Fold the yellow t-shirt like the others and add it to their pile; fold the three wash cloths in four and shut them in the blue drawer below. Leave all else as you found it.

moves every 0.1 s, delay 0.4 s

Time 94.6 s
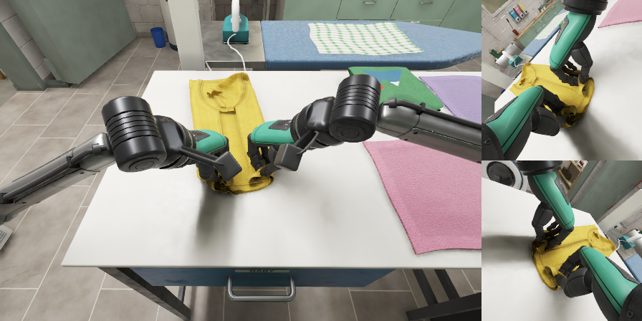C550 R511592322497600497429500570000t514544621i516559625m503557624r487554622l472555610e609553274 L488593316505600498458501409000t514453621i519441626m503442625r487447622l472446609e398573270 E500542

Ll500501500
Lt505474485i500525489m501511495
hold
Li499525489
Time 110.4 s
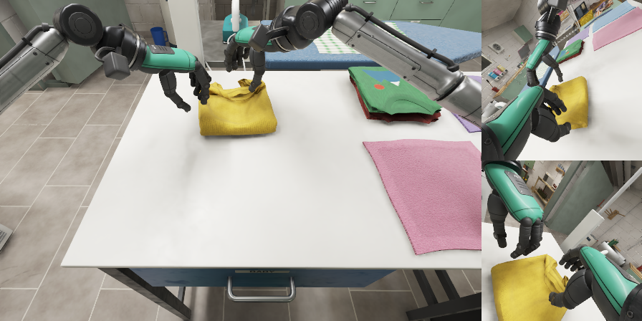C550 R499571373479596520437471572059t515509624i522584625m504584625r487585621l472587609e587550292 L476576353519598510415521452021t515472624i521436626m504436625r487438622l473434609e395559276 E500542

R496514500506502504500 L504512498501507496500t500495500i500506500m500505500r500506500l500505500
R496514500506502503500 L505512498501506497500t500495500i500505500m500505500l500505500
R496513500505502503500 L505512499501504497500t500495500m500505500l500504500
R497512499505501503500 L504512499501502498500t500495500i500506498m500505500r500505499l500506500
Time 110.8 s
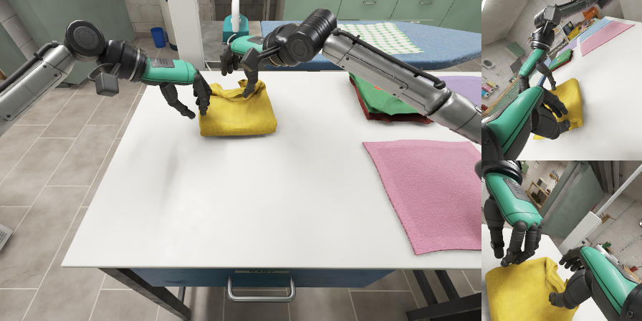C550 R496576374475593528441463572060t515509624i522584625m504584625r487585621l472587609e588554290 L477582353527596509409528469007t515466624i521444626m504443625r487444622l472441609e397563275 E500542

R497511499505501502500 L503512499501501498500t500495500m500505500
R498509499504501502500 L502511499t500494500m500505500
R498507499502501501500 L502509499500501499500t500493499
R499505500501501501500 L501506500t501489496i499505498m500503498
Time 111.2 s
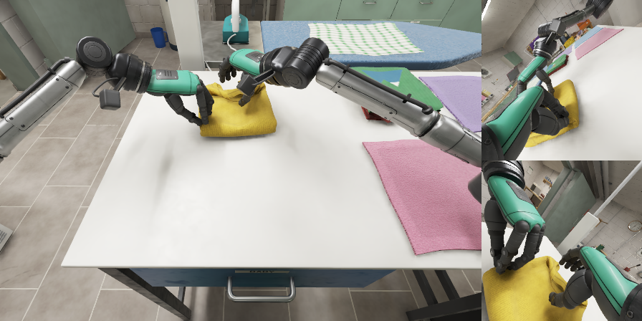C550 R495581374472589534445455570060t515509624i522584625m504584625r487585621l472587609e588559289 L478587352531595508409532475000t515461625i521449626m504448626r487449622l472447609e399566275 E500542

L501503500500500499500t503475489i498513495m501506496
Lt505464480i498521490m501510494
Lt506462478i498524488m501511494
hold
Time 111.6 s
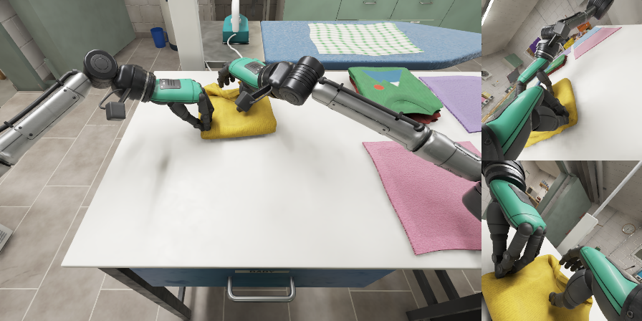C550 R494584374470587539447451569060t515509624i522584625m504584625r487585621l472587609e588563287 L479591352533594509409534477000t515459626i521449626m504452626r487453621l472451609e399568274 E500542

Lt505465479
hold
hold
hold
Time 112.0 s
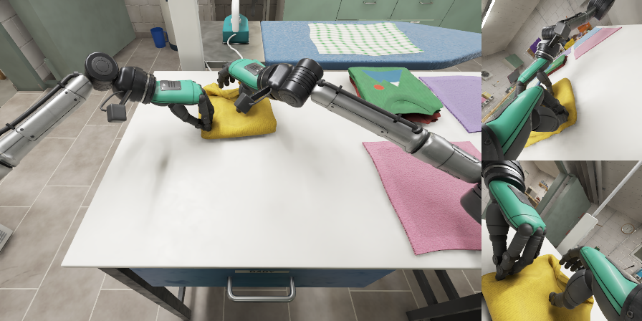C550 R494585374470587539447450569060t515509624i522584625m504584625r487585621l472587609e588564286 L480591352533594509409534476000t515454624i521449626m506453625r487453621l472451609e399569274 E500542

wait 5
R500500502
R500500504 L500501500
R500500507
R500500509
R500500511501500500500
R500500513
R500500513
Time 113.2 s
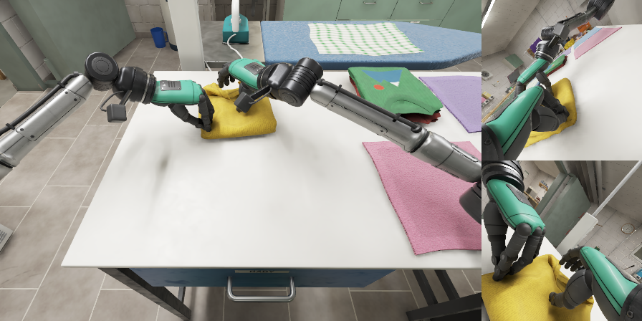C550 R494585375470587539447451569060t515509624i522584625m504584625r487585621l472587609e587563287 L479591352533594509409534476000t515453623i522449626m505453625r487453621l472451609e399569274 E500542

R500500512
R500500511
R499498511e495492506
R500496511
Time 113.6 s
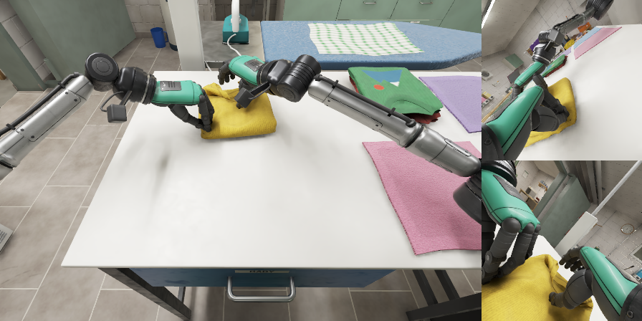C550 R494585380470587540447450569060t515509624i522584625m504584625r487585621l472587609e584562289 L479591352533594509409534476000t515453623i522449626m505453625r487453621l472451609e399569274 E500542

R500495511
R500494510
R500494510
R500496510
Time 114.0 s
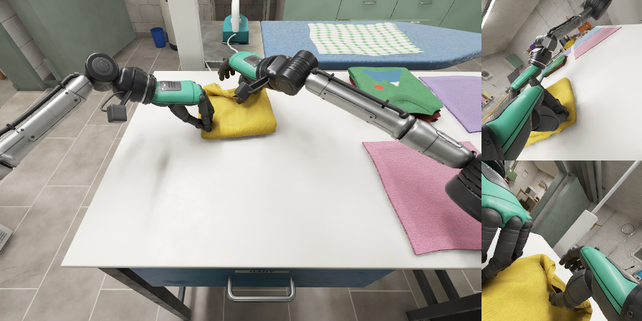C550 R494585384470587540447450569060t515509624i522584625m504584625r487585621l472587609e582560291 L480591352533594509409534476000t515453623i522449626m505453625r487453621l472451609e399569274 E500542

R500498511
R500498511
R500498512
R500500512
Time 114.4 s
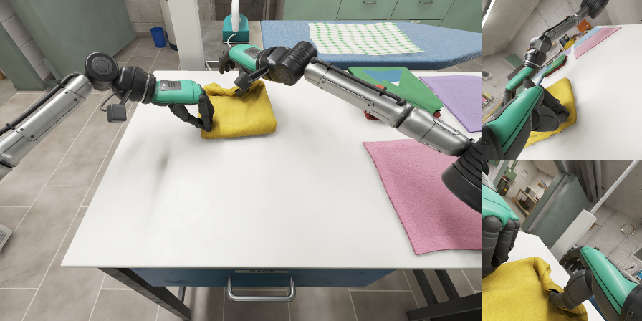C550 R494582389470587540447450569060t515509624i522584625m504584625r487585621l472587609e580557293 L479591352533594509409534476000t515453623i522449626m505453625r487453621l472451609e399569274 E500542

R500500513
R501499514
R500499513
R500500511
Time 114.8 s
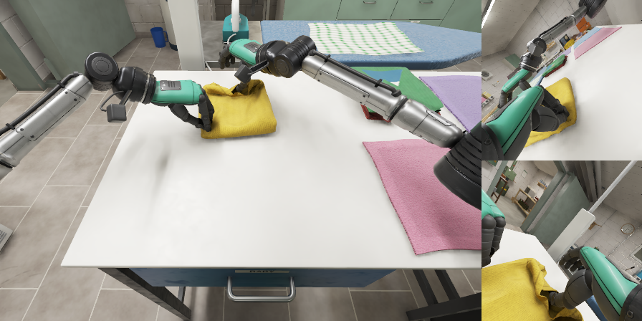C550 R494582393470587540447450569060t515509624i522584625m504584625r487585621l472587609e577555294 L479591352533594509409534476000t515453623i522449626m505453625r487453621l472451609e399569274 E500542

R500500509
R501499507
R500499505
hold
